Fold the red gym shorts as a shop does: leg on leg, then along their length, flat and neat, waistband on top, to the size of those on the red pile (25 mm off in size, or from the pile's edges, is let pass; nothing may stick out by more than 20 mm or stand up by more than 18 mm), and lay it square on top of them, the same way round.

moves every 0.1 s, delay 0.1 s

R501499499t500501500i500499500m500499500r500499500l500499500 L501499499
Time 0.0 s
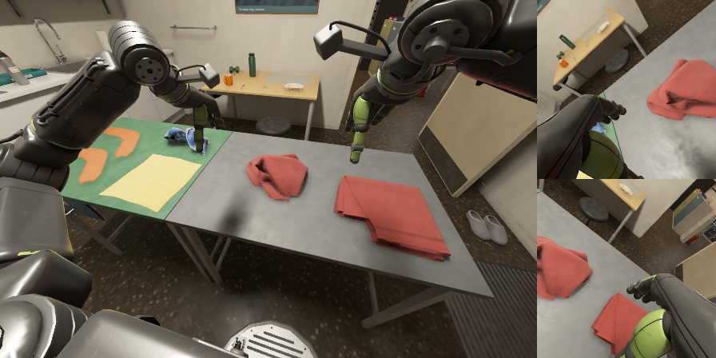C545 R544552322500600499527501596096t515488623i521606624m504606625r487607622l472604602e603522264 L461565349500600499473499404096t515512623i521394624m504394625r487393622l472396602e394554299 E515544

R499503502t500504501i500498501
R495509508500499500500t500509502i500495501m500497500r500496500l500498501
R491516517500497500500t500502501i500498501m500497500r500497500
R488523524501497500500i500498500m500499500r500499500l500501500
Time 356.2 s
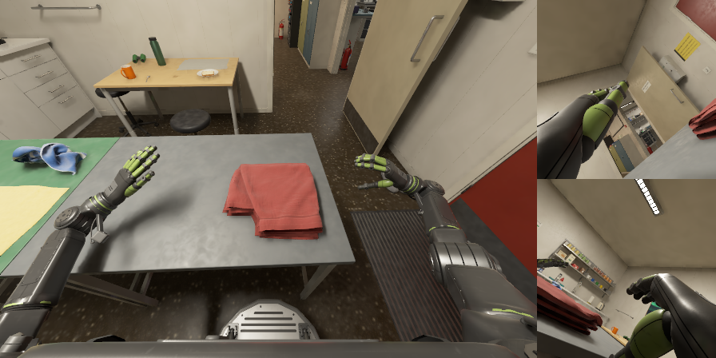C549 R580616348414541530461409514096t515489623i521604624m504605625r487605622l472603603e600602271 L413610339562546563467589467029t556397575i526360601m504347602r483356598l460378586e387609231 E500548

L521499494494508509500e493493504
L525499493493509510500
L525500493493510511500
L524501494493510511500
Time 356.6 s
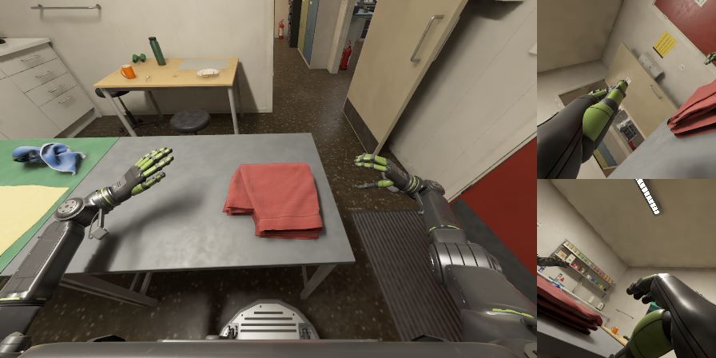C549 R580616348414541530461409514096t515489623i521604624m504605625r487605622l472603603e600602270 L421611337563558552453581465029t556397575i526360601m504347602r483355598l460377585e383605232 E500548

L524501494493510510500
L523501494493510510500
L523501495493510510500
L523502496493510510500
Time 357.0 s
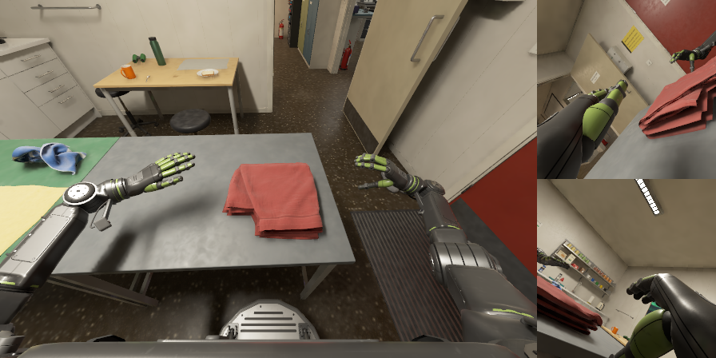C549 R580616348414541530461409514096t515489623i521604624m504605625r487605622l472603603e600602270 L432612334558573535435568465029t556397575i526360601m504347602r483355598l460377585e378597238 E500548

L522503497494509510500
L523503498495508509500e501492521
L526505498496507508500
L529508498498506506500
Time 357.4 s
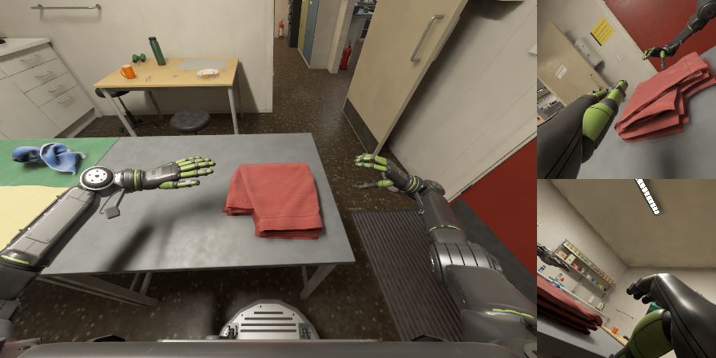C549 R580616348414541530461409514096t515489623i521604624m504605625r487605622l472603603e600602270 L442614332550584519421554470029t556397575i526360601m504347602r483355598l460377585e378593247 E500548

L531510497499505505500
L529510498499505506500
L529511498498506506500
L527514499498506506500
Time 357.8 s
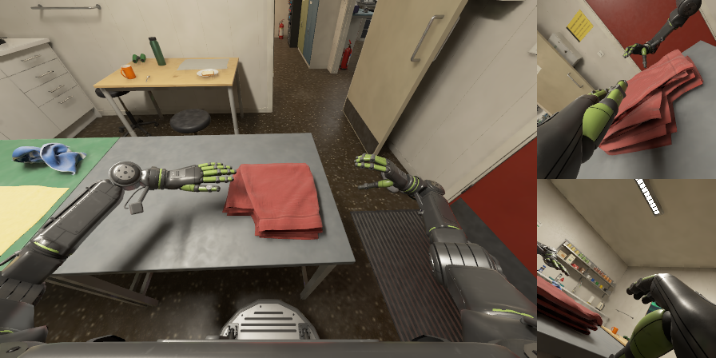C549 R580616348414541530461409514096t515489623i521604624m504605625r487605622l472603603e600602270 L455619331543590513414545476029t556397575i526360601m504347602r483355598l460377585e382595255 E500548

L523518499499506506500
L517517499499504504500
L509512499
L503508499
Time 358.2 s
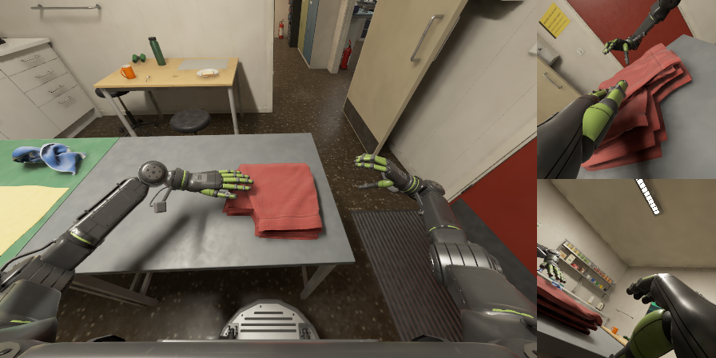C549 R580616348414541530461409514096t515489623i521604624m504605625r487605622l472603603e599602270 L465627331536593507409536482029t556397575i526360601m504347602r483355598l460377585e388599262 E500548

L501503499500500500500
hold
hold
hold
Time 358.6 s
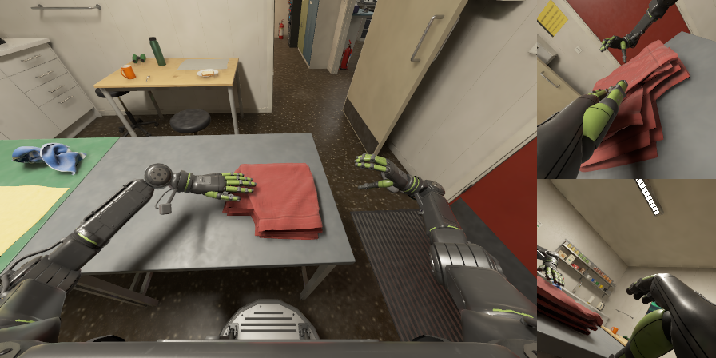C549 R580616348414541530461409514096t515489623i521604624m504605625r487605622l472603603e600602270 L466629331535593506408536482029t556397575i526360601m504347602r483355598l460377585e389600262 E500548

L499500499
L499503499
L498505499
L499506499
L499506499
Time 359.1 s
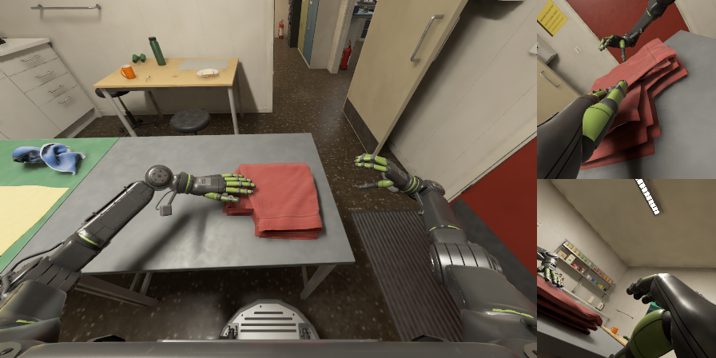C549 R580616348414541530461409514096t515489623i521604624m504605625r487605622l472603603e600602270 L465631331535593506408536482029t556397575i526360601m504347602r483355598l460377585e389600262 E500548

L499506499
L499505499
L499506499
L499506499
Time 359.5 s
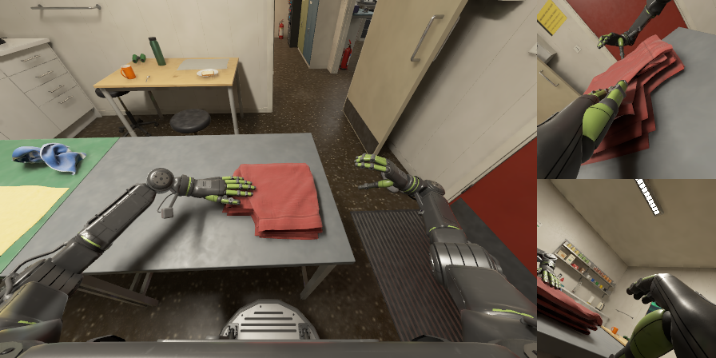C549 R580616348414541530461409514096t515489623i521604624m504605625r487605622l472603603e600602270 L465634331536593506408536482029t556397575i526359601m504347602r483355598l460377585e389601261 E500548

L498506499i501497496
L498506499i500500499
L499506499i500499498
L499507499i500499498
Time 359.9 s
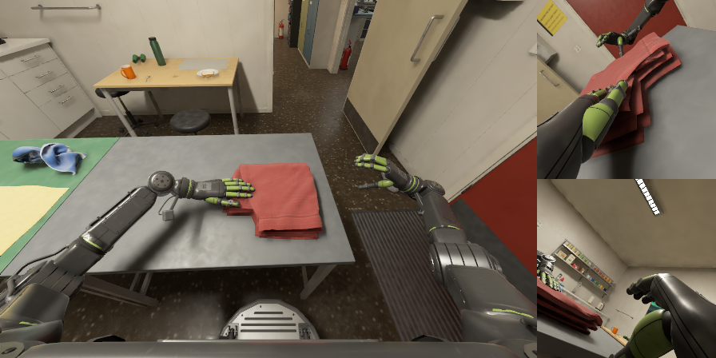C549 R580616348414541530461409514096t515489623i521604624m504605625r487605622l472603603e600602270 L465636331536593506409537482030t556397575i526358599m504346601r482355597l460377585e390602260 E500548

L498509499i500499497
L498509499500500502500i501499497m500502502
L498509499i501499496m500503504
L498510498i501499496m500504505r500503503
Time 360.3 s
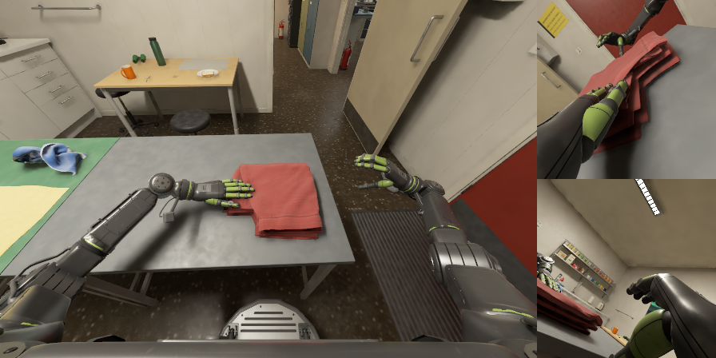C549 R580616348414541530461409514096t515489623i521604624m504605625r487605622l472603603e599602271 L465638331538592508409539483033t556397575i527354595m504344598r483353595l460377585e390603260 E500548

L498510498i500500497m500505506r499504504
L498510498m500507508r499505506
L498510498i500501501m500508510r499506508
L498511498i500502503m500510511r499507509
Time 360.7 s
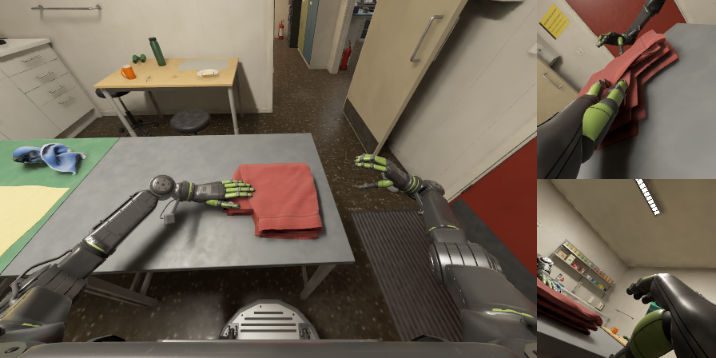C549 R580616348414541530461409514096t515489623i521604624m504605625r487605622l472603603e599602271 L465639331539592509410540483035t556396574i527352589m504342596r483351592l460377584e391604259 E500548

L498512498i500503504m500511512r499508510
L497513498i500504506m500512513r499509511
L497513498i500504506m500513514r499510511l499501501
R499500500 L497514497i500505507m500514515
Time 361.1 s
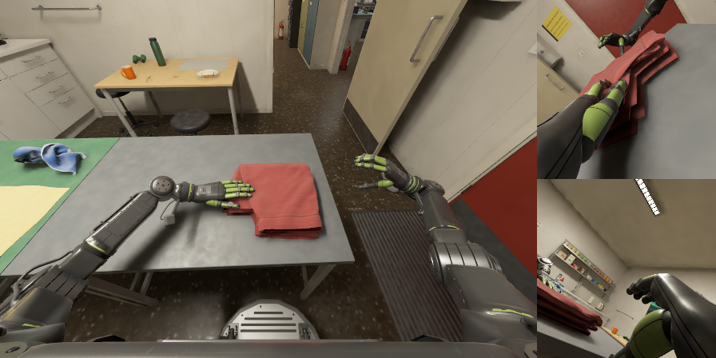C549 R580616348414541530461409514096t515489623i521604624m504605625r487605622l472603603e599602271 L465640332540591509410541483034t556396574i527352590m504342596r483351593l460377584e391605259 E500548

L497515497t500500501i500504507m500515516r499511512l499501502
Li500505508r499512512
L496515497i500507510m501516517r499513513l500501502
L496516498i500509511m501517517r500513513
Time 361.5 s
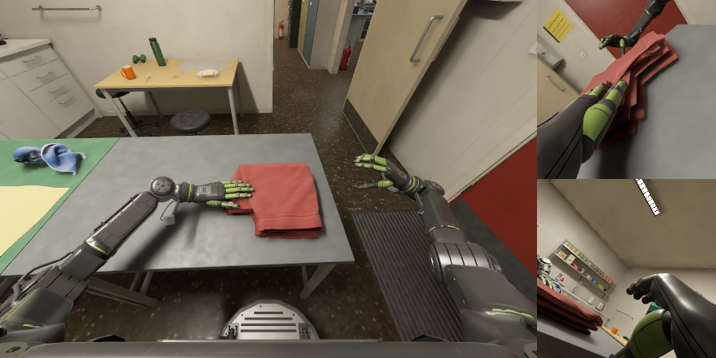C549 R580616348414541530461409514096t515489623i521604624m504605625r487605622l472603603e599602271 L465640332541591510411542484033t556396574i527353592m504343598r482353594l460377585e391605259 E500548

Lt501500500i500510511m501517517r500513513
Li500509510m501518518r500513513l500501500
Lt501501500i500510511r500513513
L495517497t499500500i500510511m501518518r500514513
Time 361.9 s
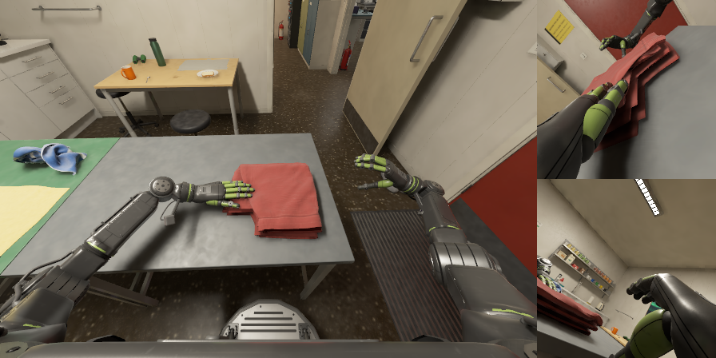C549 R580616348414541530461409514096t515489623i521604624m504605625r487605622l472603603e599602271 L465639332542590510411543484032t556396574i527354594m504344599r482354595l460378586e391605259 E500548

L495517497i500511511m501519517l501501500
Li500511511m501519517r500513513l500498496
Ll500497495
Ll500497494
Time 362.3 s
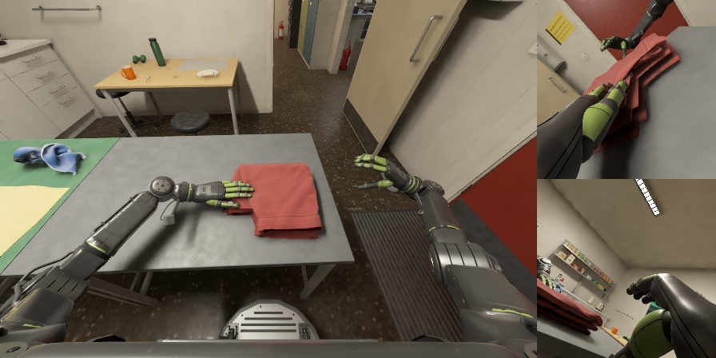C549 R580616348414541530461409514096t515489623i521604624m504605625r487605622l472603603e599602271 L465639332542590510411543484031t556396574i527356596m504346601r483355597l460379588e391605259 E500548

Li499511511l500497494
L495517497m501519517l500499497
L495512497l500500501
L495506497r499512512l500502503
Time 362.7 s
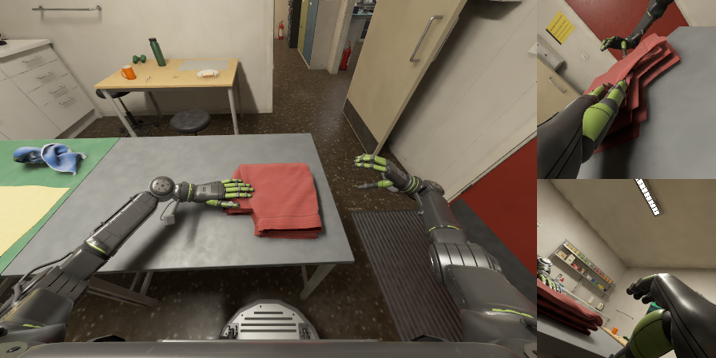C549 R580616348414541530461409514096t515489623i521604624m504605625r487605622l472603603e599602271 L465639332542590510411543484030t556396574i527356596m504346602r482356598l460376583e391605259 E500548

L496499498l500501502
L496492498r499510509
L497487499i499506505m501513511r500507506
L498483499i500502502m500509507r500504503
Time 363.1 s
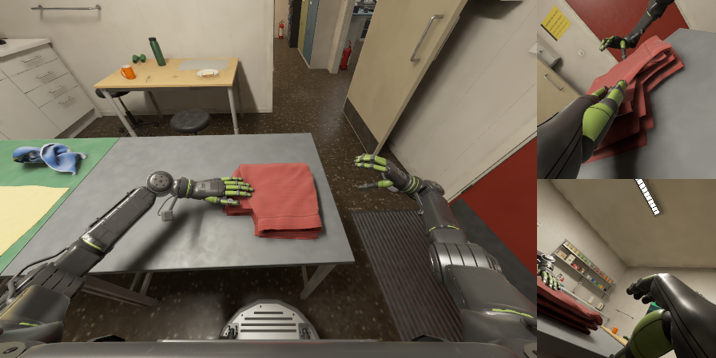C549 R580617348414541530461409514096t515489623i521604624m504605625r487605622l472603603e599602270 L465634331538592508410539483022t556396574i526364604m505355611r482364606l460377585e390603260 E500548

L500480499i500498498m500505504r500501500
L501480499i500493494m500499499r500492493
L500485499i500492492m500490492r500491492
L500490500m500487488r500491491
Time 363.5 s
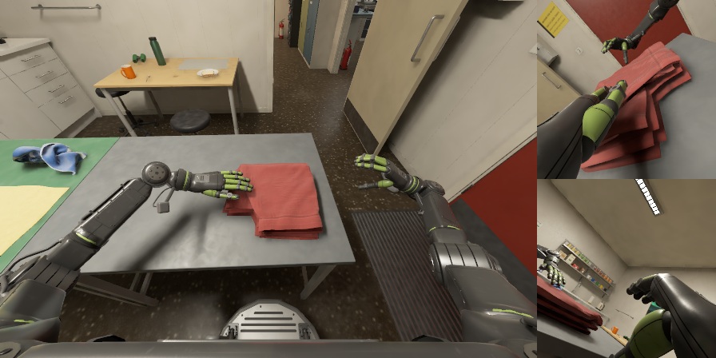C549 R580616348414541530461409514096t515489623i521604624m504605625r487605622l472603603e600602270 L465626331536593507408536483021t556396574i526361602m505360615r482361604l460377585e389600262 E500548

hold
Lm499494493
hold
hold
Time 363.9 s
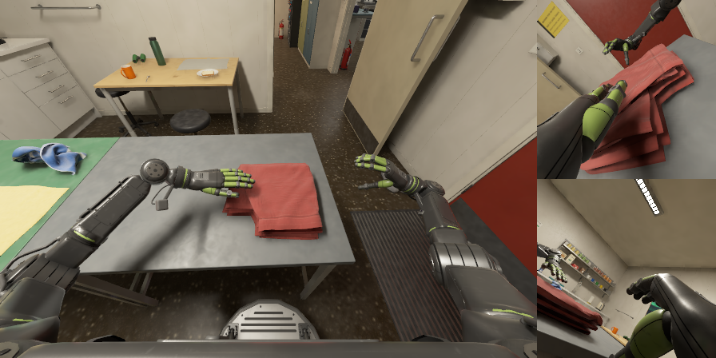C549 R580616348414541530461409514096t515489623i521604624m504605625r487605622l472603603e600602270 L465625331535593507408536482029t555396574i526357597m504348603r482355597l460377585e389599263 E500548

L493496498500499498500
L485493497501498496500
L477490496502497495500
L472487495502495493500
